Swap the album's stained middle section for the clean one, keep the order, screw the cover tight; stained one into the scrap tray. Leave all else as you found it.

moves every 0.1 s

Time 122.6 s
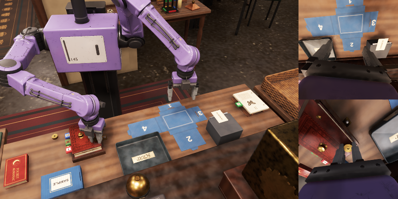C544 R447703393500600500599500484024e370632420 L541671426500600500600500508094e480574467

R500501500500497500500e499502500
hold
R500501500500496500500
hold
hold
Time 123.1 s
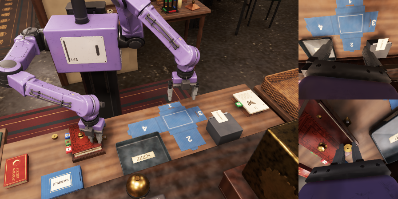C544 R447703393500600500599500485024e370633420 L541671426500600500600500508094e480574467

hold
R500501500500496500500
hold
hold
R500501500500496500500
hold
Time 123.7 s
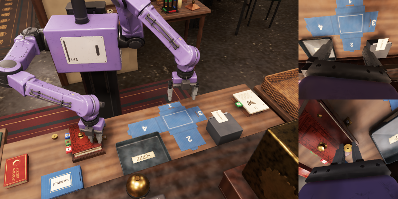C544 R447703393500600500599500487024e370633420 L541671426500600500600500508094e480574467

hold
R500501500500496500500
hold
R500501500500496500500
hold
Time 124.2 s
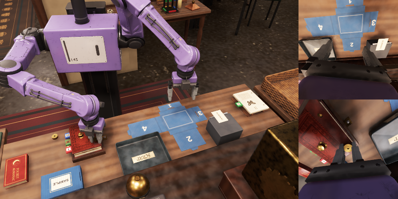C544 R447703393500600500599500488024e370633420 L541671426500600500600500508094e480574467

R500501501500496500500
hold
R500501501500496500500
hold
hold
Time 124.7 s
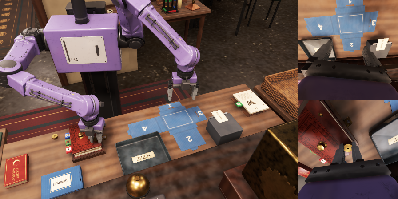C544 R447703393500600500600500490024e370633420 L541671426500600500600500508094e480574467

R500501500500496500500
hold
hold
R500501500500496500500
hold
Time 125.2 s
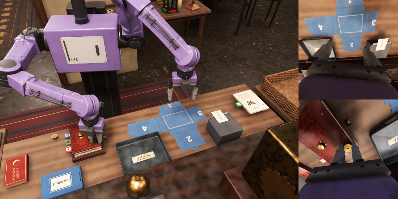C544 R447703393500600500600500492024e370633420 L541671426500600500600500508094e480574467

hold
R500501501500496500500
hold
hold
R500501500500497500500
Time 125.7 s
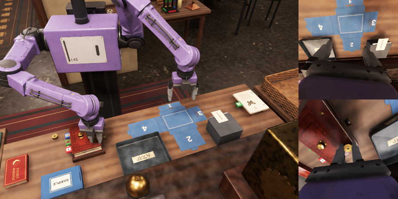C544 R447703393500600500600500494024e370633420 L541671426500600500600500508094e480574467

R500501500500497500500
R500501500500496500500
hold
hold
R500501500500497500500
R500501500500497500500
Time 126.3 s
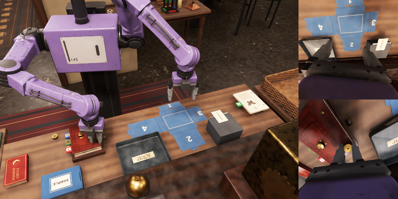C544 R447703393500600500600500496024e370633420 L541671426500600500600500508094e480574467

hold
R500501500500496500500
hold
hold
R500501501500497500500
R500501501500497500500
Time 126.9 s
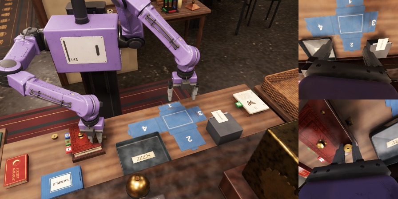C544 R447703393500600500600500497024e370633420 L541671426500600500600500508094e480574467

hold
R500501501500497500500
hold
hold
R500501500500501500511
R500501500500508500500
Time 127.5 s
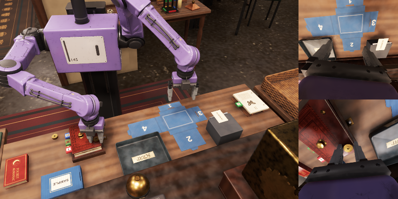C544 R447703393500600500600500498035e370633420 L541671426500600500600500508094e480574467

R500501500500527500500
R500500500500548500500
R500501500500563500500
R500501500500571500500
R500501500500573500500
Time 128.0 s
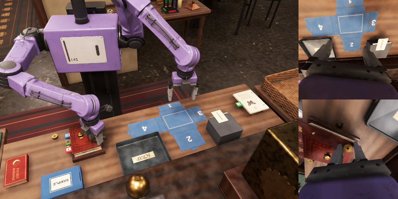C544 R447703393500600500576500435035e369634420 L541671426500600500600500508094e480574467

R500501500500575500500
R500501500500575500500e497511499
R500501500500575500500
R500501500500575500500
R499501500500575500500
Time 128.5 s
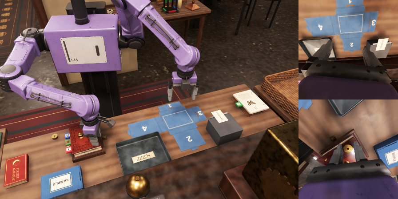C544 R448703393500600500485500401035e369639420 L541671426500600500600500508094e480575467

R499501500500575500500
R500501500500574500500
R500501500500574500500e499515501
R500501501500574500500
R500501500500575500500
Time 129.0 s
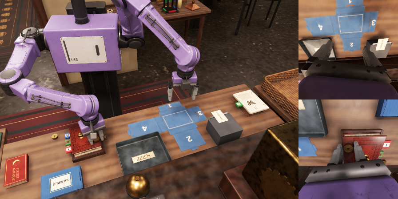C544 R447703393501600500408501460035e368644420 L541671426500600500600500508094e480574467

R500502500500575500500
R500501500500575500500
R500502501500575500500
R500501500500575500500
R500501500500575500500
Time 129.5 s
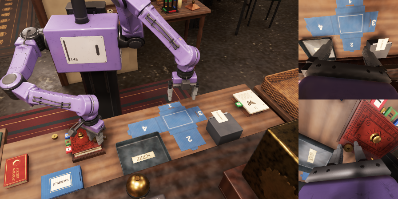C544 R447703393501600500418501557035e368650421 L541671426500600500600500508094e480574467

R500501500500575501500
R500501500500574501500
R500501500500574500500
R500501500500570500500e504518505
R500501501500549500500
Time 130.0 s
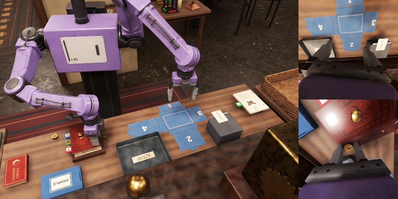C544 R447703393500600500502500600035e369656422 L541671426500600500600500508094e480574467

R500501501500524500500
R500501500500506500500
hold
hold
R500501500500499500464
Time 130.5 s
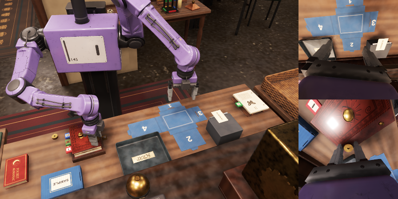C544 R447703393500600500513500599034e370658423 L541671426500600500600500508094e480574467

hold
R500501500500500500500
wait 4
R500501500500499500500
hold
hold
R500501500500498500500
hold
hold
R500501500500498500500
R500501500500497500500
hold
hold
R500501500500497500500
hold
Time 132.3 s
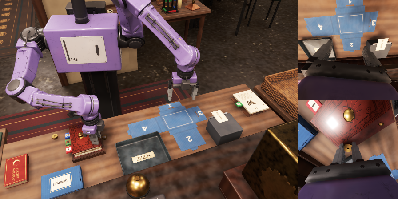C544 R447703393500600500512500599024e370658423 L541671426500600500600500508094e480574467

R500501500500497500500
hold
R499501500500497500500
hold
R499501500500497500500
R500501500500497500500
hold
R500501500500497500500
R500501500500496500500
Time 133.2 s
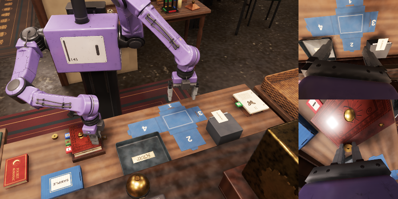C544 R448703393500600500510500600024e370658423 L541671426500600500600500508094e480574467

hold
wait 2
R499501500500497500500
hold
R499501500500496500500
hold
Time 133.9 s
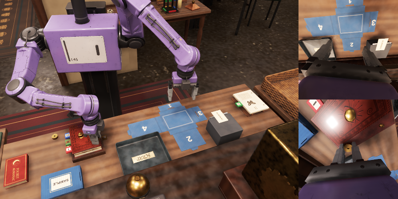C544 R448703393500600500508500600024e370658423 L541671426500600500600500508094e480574467

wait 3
R500501500500497500500
hold
hold
R500501500500496500500
hold
hold
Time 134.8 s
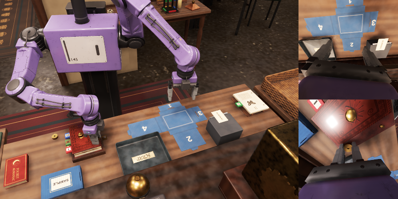C544 R448703393500600500506500600024e370657423 L541671426500600500600500508094e480574467

hold
R499501500500496500500
hold
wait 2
R500501500500497500500
R500501500500496500500
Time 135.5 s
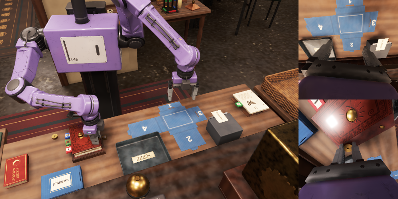C544 R447703393500600500504500600024e369657423 L541671426500600500600500508094e480574467

hold
hold
hold
R500501500500496500500
hold
hold
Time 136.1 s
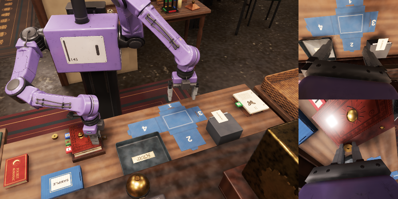C544 R447703393500600500502500600024e369657423 L541671426500600500600500508094e480574467

hold
R499501500500497500500
hold
R499501500500496500500
hold
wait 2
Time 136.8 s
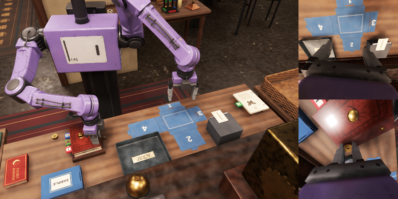C544 R447703393500600500500500600024e369657423 L541671426500600500600500508094e480574467

R500501500500497500500
hold
hold
R500501500499496500500
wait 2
R500501500500497500500
R500501500500497500500
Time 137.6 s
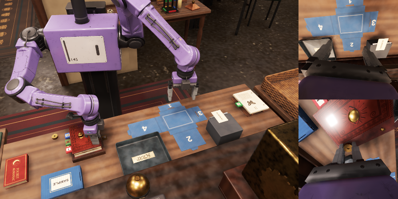C544 R447703393500600500498500600024e369657423 L541671426500600500600500508094e480574467

hold
R500501500500497500500
hold
R500501500500497500500
R500501500500496500500
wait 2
R500501500500497500500
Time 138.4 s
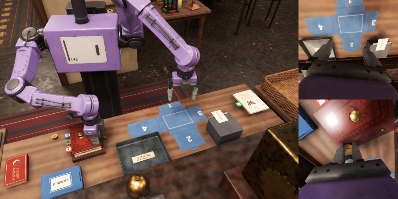C544 R447703393500600500495500600024e369657423 L541671426500600500600500508094e480574467

hold
R500501500500497500500
hold
R500501500500497500500
R500501500500497500500
R500501500500496500500
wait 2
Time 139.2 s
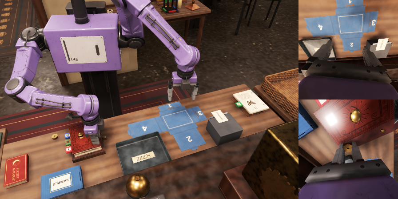C544 R448703393500600500493500600024e369657423 L541671426500600500600500508094e480574467

R499501500500497500500
hold
R499501499500497500500
hold
R500501499500497500500
hold
R500501500500497500500
hold
R500501500500497500500
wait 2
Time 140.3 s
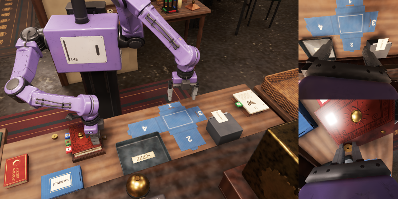C544 R447703393500600500491500600025e369656423 L541671426500600500600500508094e480574467

hold
R499501499499480500500
R500501499499462500500
R500501499499447500500
R499501499500445500500
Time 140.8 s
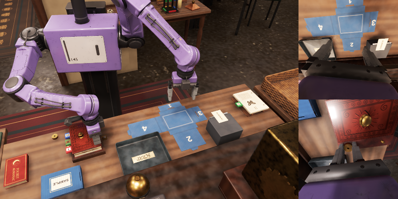C544 R448703393500600500455500589026e369654422 L541671426500600500600500508094e480574467

R499501499500458500500
hold
R500501500500490500500
hold
R500501500500497500500
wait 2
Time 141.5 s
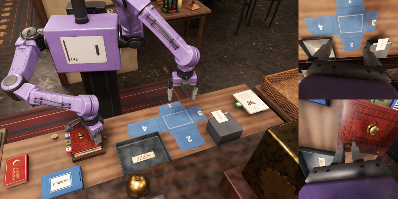C544 R447703393500600500432500573024e368652421 L541671426500600500600500508094e480574467

R500501500500497500500
hold
hold
R500501500500497500500
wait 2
R500501500499497500500
hold
R500501500500496500500
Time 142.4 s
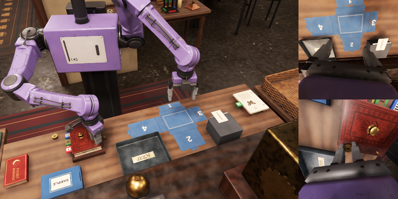C544 R447703393500600500431500572024e368652421 L541671426500600500600500508094e480574467

hold
hold
R500501500500497500500
hold
R500501500500496500500
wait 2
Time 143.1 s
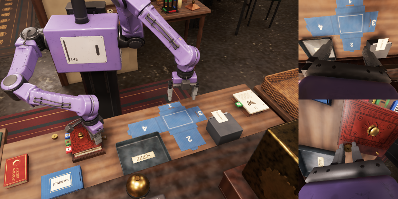C544 R447703393500600500429500571024e368651421 L541671426500600500600500508094e480574467

hold
R500501500500497500500
hold
R500501500500496500500
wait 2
R501501500500496500500
